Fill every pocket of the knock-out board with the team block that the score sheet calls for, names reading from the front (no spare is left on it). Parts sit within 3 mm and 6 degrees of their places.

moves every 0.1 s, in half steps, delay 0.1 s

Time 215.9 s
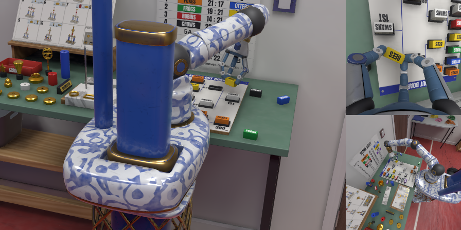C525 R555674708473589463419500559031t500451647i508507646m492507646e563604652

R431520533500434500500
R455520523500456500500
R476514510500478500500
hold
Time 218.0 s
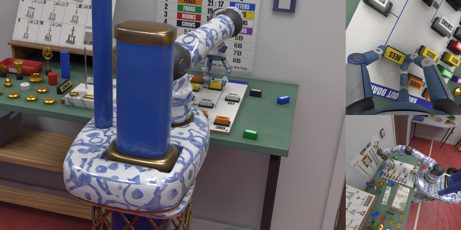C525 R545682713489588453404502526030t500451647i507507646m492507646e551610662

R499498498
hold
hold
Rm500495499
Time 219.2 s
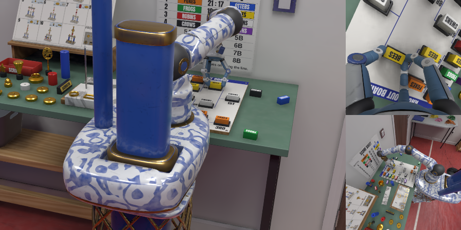C525 R545683713494589455404507526030t500451647i508507646m493507645e552608662

Rt500490500i503502500m497502500
hold
Rt500490500
Rt500491500i503502500m496501500
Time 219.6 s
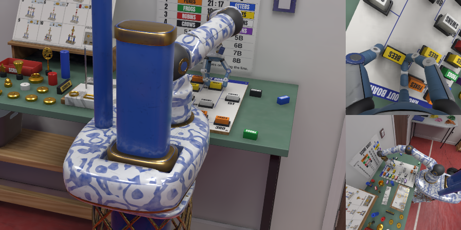C525 R545683713494589455404507526039t500442647i510508646m493508644e552609662

Rt500497500i503501500m496500500
Ri502501500m495500500
Rt500502500m493500502
Rm492501503
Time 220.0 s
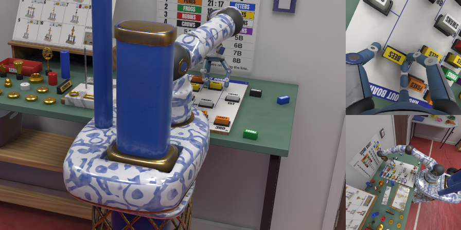C525 R545683713494589455404507526043t500439647i513510646m491508643e552609662

Rm492501503
hold
Rm493502503
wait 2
R498492501m493503503
R496478502m494503503
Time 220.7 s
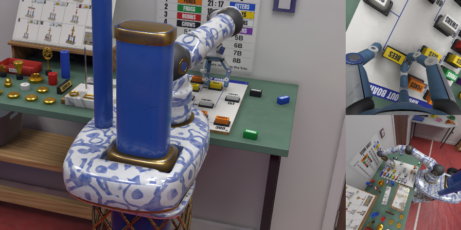C525 R545682713494589455404507526044t500440647i513510646m489508643e552608662

R500456500502500499500
R510442498504502498500i500499501m501499501
R540454492514502498500m503498501
R572474485525502498500i500498501
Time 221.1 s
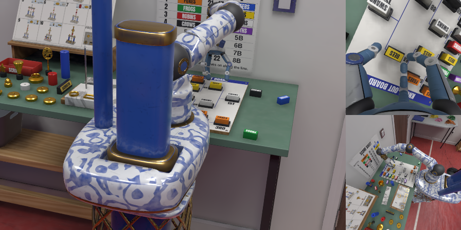C525 R546673713494590457404507527047t500440647i513509646m484510646e555601657

R604490478537504495500m502498500
R622502475543506493500i500499500
R619518474543504493500m500499500
R603534477537504495500
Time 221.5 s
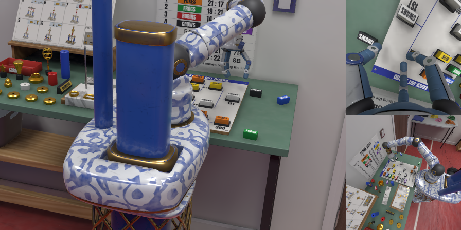C525 R566672710497598480405503531045t500440647i513508647m487508647e568595642

R569532484527502497500
R537522491514502498500
R514512496
hold
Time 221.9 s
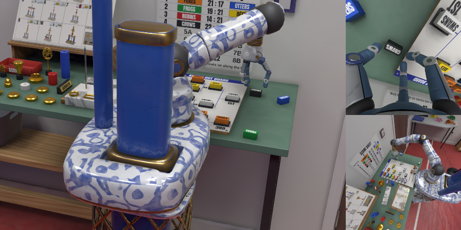C525 R582678707499600500405499533045t500440647i513508647m487508647e577595628

hold
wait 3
R499500503
hold
hold
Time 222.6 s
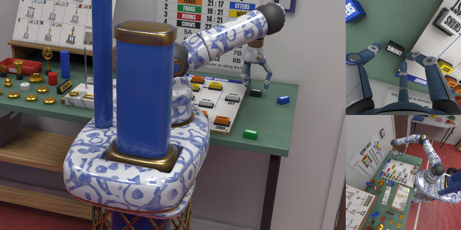C525 R582678707499600500406499533045t500440647i513508647m487508647e577596628

hold
R499508498
R497518499
R500524500
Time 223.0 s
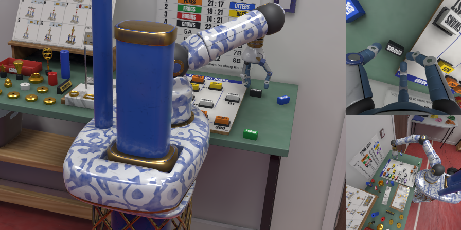C525 R582679707499600500406499533045t500440647i513508647m487508647e577596628

R500524500
R498518501502500499500
R498510501
R499504498
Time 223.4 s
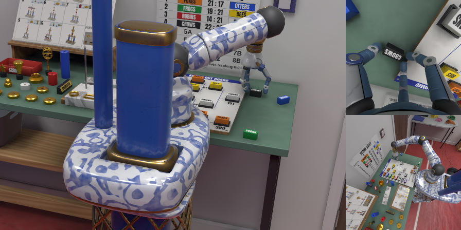C525 R582684707499600501406499533045t500440647i513508647m487508647e578598628

hold
hold
hold
Rt500512500i495497498m505497499
hold
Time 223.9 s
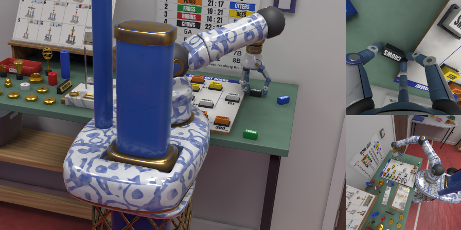C525 R582685707499600501406499533044t500440647i513508647m487508647e578598628

Rt500512500
Rt500512499i495497498m505497498
Rt500512498m505496497
Rt500513499i497496499
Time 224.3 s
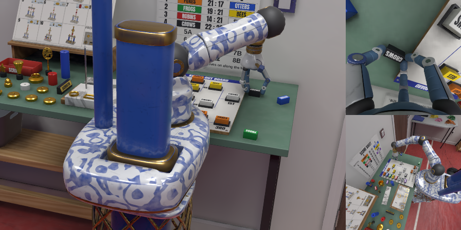C525 R582685707499600501406499533032t500451647i509507646m491507646e578598628

Rt500513498i499495499m502495498
Rm501495499
Rt500513498m500495499
Ri499495499
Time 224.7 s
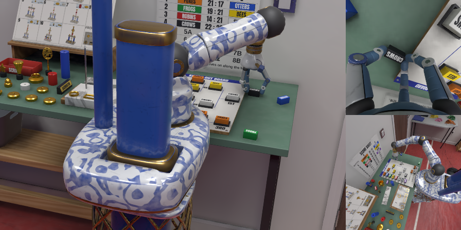C525 R582685707499600501406499533031t500453647i509508646m492508646e578598628

hold
hold
R500490500
R497478499
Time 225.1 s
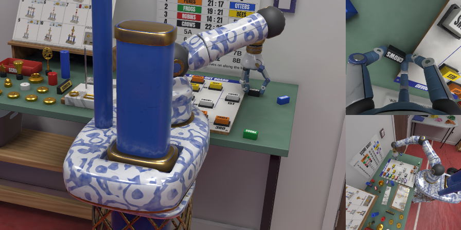C525 R582684707499600501406499533031t500453647i509509647m492508646e578598628

R485458495
R468442490
R437442479498498501500
R412456470498496501500
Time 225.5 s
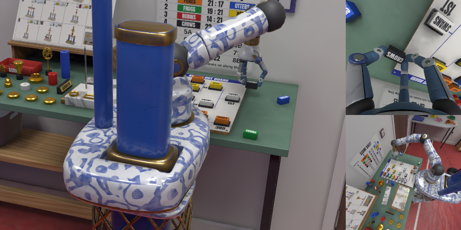C525 R574673705500600501405499532031t500453647i508509647m492508646e576590625

R394476464e482448484
R384490462498498501500
R380498461497496503500
R379500459497496503500
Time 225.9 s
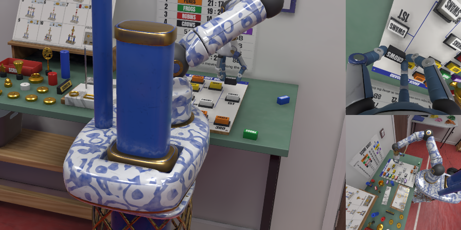C525 R554670697500600501405500531031t500453647i508509647m492508646e573581622

R379500459499496503500
R379500459499496503500
R380500461497496503500
R380500461
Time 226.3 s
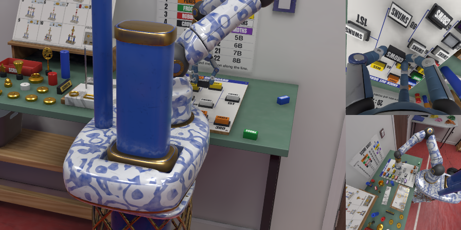C525 R528670688499600500404499528031t500453647i508509647m492508646e568574624

R379504459497498503500
R382508461499496503500
R397522465499496503500
R417534472
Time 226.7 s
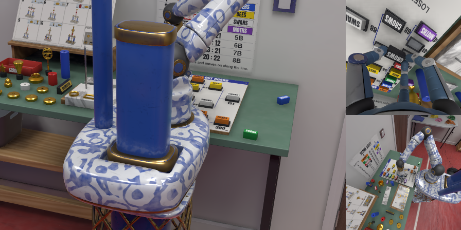C525 R503671680499600499403499526031t500453647i508509647m492508646e559569632

R445530482499498503500
R472518490
R490508496
hold
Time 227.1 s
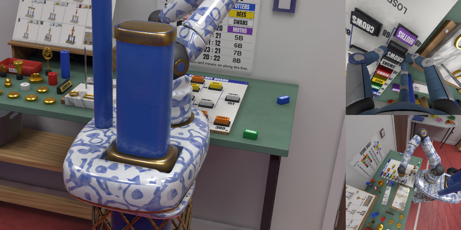C525 R493677676498600498403499525031t500453647i508509647m492508646e553571641

hold
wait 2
R500502500499500503500
R500504500
R502506499
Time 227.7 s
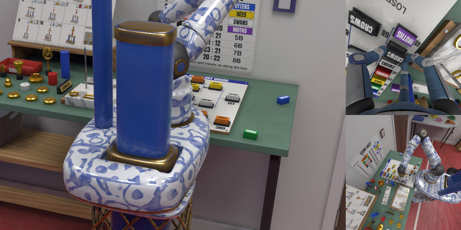C525 R493678676497600498403497525031t500453647i508509647m492508646e553571641

R500508500
R500510500
R500512500
R500512500
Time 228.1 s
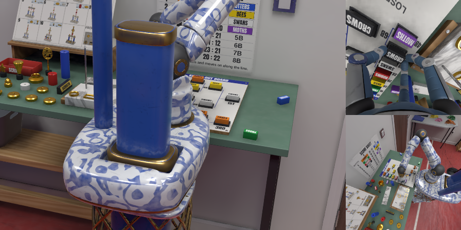C525 R493680676497600497403497525031t500453647i508509647m492508646e553573642

R500510500
hold
hold
hold
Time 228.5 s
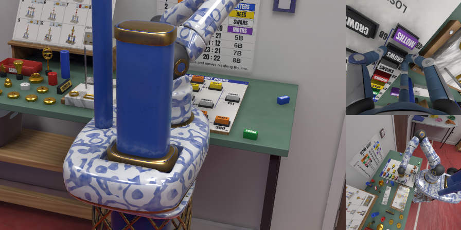C525 R493681676497600497403497525031t500453647i508509647m492508646e553573643

Rt500490500i503502500m497502500
hold
Rt500490500
Rt500490499i502500500m497501500
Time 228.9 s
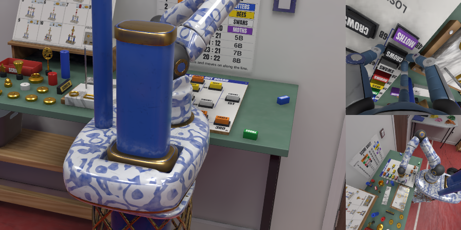C525 R493681676497600498403497525041t500444647i511510646m489510646e553573643

Rt500494499i501499500m498499500
Rt500498500i501498500
Ri501498500
Rm499499500
Rt500501500i501499500
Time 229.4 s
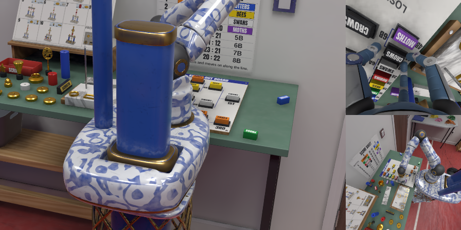C525 R493681676497600497403497525045t500439647i512508646m487509646e553573643

Rm499499501
hold
hold
R498486501t500518500i523513500m477513500
R496466502t500512500i528516500m473515500
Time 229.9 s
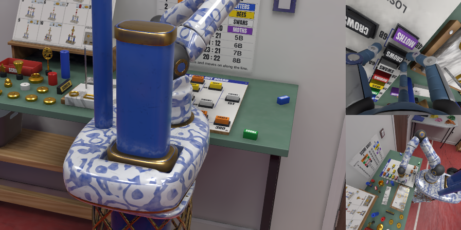C525 R492680676497600497403497525048t500444647i517510647m483510647e553573642

R496440502502498499500t500503500i529517500m471516499
R497420499503498497500t500489500i522513499m478513499
R501412497503500497500t500489500i515508499m485509499
R502408499e503468455
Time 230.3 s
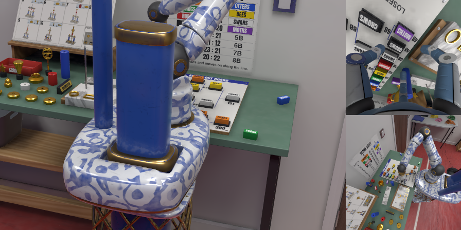C525 R492667676498600499403498524092t500445647i546527647m454527647e553567637

R503408501i504502500e505474459
R502414499499500498500t500499500e502478462
R502434499
R502456499
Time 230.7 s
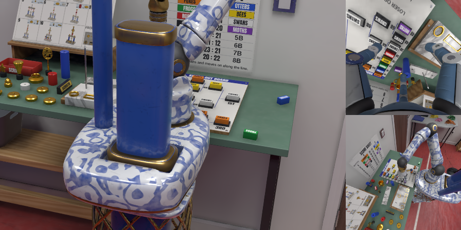C525 R493648676499600501403499524103t500441647i552530647m448530647e553560627

R502478499
R500492500
hold
hold
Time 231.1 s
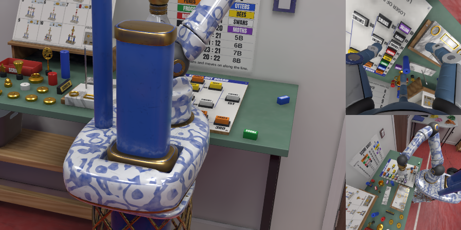C525 R493644676499600500403499524104t500441647i552530647m448530646e553559625

hold
hold
hold
hold
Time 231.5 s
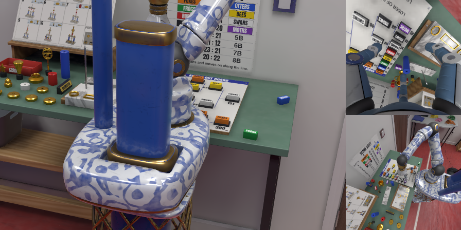C525 R493644676499600500403499524104t500441647i552530647m448530646e553559625

hold
hold
hold
hold
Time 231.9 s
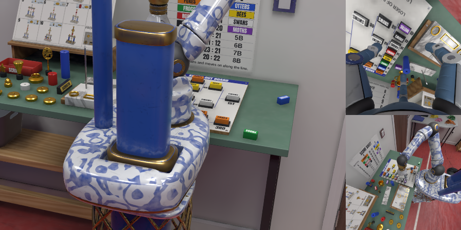C525 R493644676499600500403499524104t500441647i552530647m448530646e553559625

done
